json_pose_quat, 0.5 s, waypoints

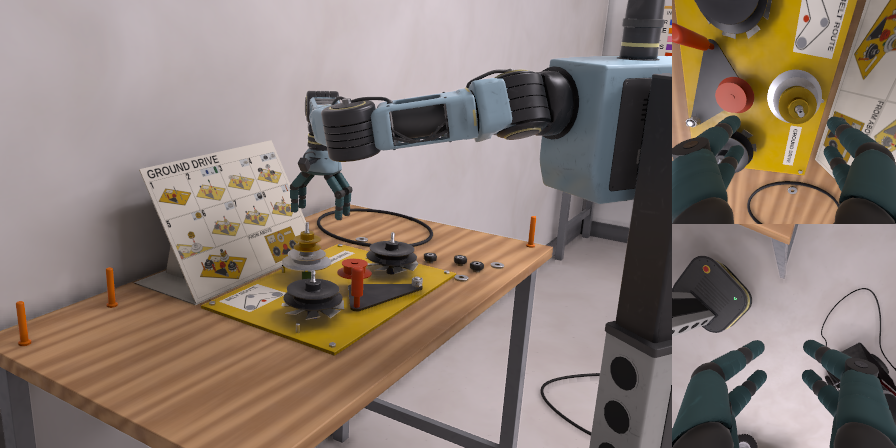R 365 -390 166, 0 0 -100, 76 -65 0, 39, tips 19 -28 131, 19 28 131, -19 28 131, -19 -28 131. L 496 399 173, 0 1 -100, 78 63 1, 90, tips 18 53 131, 19 -53 131, -19 -54 132, -19 54 132. Base. Camera -865 1004 608, 86 -41 -30, -42 -91 2
{"right": {"position": [0.365, -0.390, 0.166], "rotation": [0.000, -0.910, -0.415, 0.001], "gripper": 0.039, "thumb": [0.019, -0.028, 0.131], "index": [0.019, 0.028, 0.131], "middle": [-0.019, 0.028, 0.131], "ring": [-0.019, -0.028, 0.131]}, "left": {"position": [0.496, 0.399, 0.173], "rotation": [0.000, 0.431, 0.902, 0.004], "gripper": 0.090, "thumb": [0.018, 0.053, 0.131], "index": [0.019, -0.053, 0.131], "middle": [-0.019, -0.054, 0.132], "ring": [-0.019, 0.054, 0.132]}, "base": [0.000, 0.000, 0.000]}

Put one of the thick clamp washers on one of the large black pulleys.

{"right": {"position": [0.365, -0.390, 0.165]}, "left": {"position": [0.461, 0.208, 0.121], "rotation": [0.002, 0.534, 0.845, 0.000], "gripper": 0.039, "thumb": [0.018, 0.026, 0.111], "index": [0.019, -0.027, 0.112], "middle": [-0.019, -0.027, 0.112], "ring": [-0.019, 0.027, 0.113]}}
